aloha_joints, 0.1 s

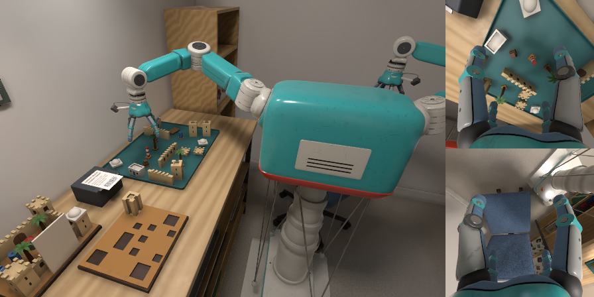R joints 94 75 -59 125 115 -99 -15, 345 -240 260, 0 0 -100, 0 100 0, 126, tips 0 -73 123, 72 0 123, 0 72 123, -72 0 123. L joints 97 71 103 103 75 80 -73, -25 688 162, -1 1 -100, 18 98 1, 126, tips 0 73 123, 73 0 123, 0 -72 123, -72 0 123. Torso joints 371. Base. Camera -759 158 632, 81 22 -54, 27 -96 1
[1.696, 1.242, 1.793, 1.795, 1.317, 1.402, -1.273, 1.00, 0.000, 0.073, 0.123, 0.073, 0.000, 0.123, 0.000, -0.072, 0.123, -0.072, 0.000, 0.123, 1.646, 1.303, -1.035, 2.186, 2.012, -1.719, -0.264, 1.00, 0.000, -0.073, 0.123, 0.072, 0.000, 0.123, 0.000, 0.072, 0.123, -0.072, 0.000, 0.123, 0.371, 0.000, 0.000, 0.000]

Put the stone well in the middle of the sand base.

[1.684, 1.133, 1.844, 1.724, 1.329, 1.411, -1.128, 1.00, 0.000, 0.072, 0.124, 0.073, 0.000, 0.123, 0.000, -0.072, 0.124, -0.072, 0.000, 0.123, 1.646, 1.303, -1.035, 2.187, 2.012, -1.719, -0.264, 1.00, 0.000, -0.073, 0.123, 0.072, 0.000, 0.123, 0.000, 0.072, 0.123, -0.072, 0.000, 0.123, 0.372, 0.000, 0.000, 0.000]
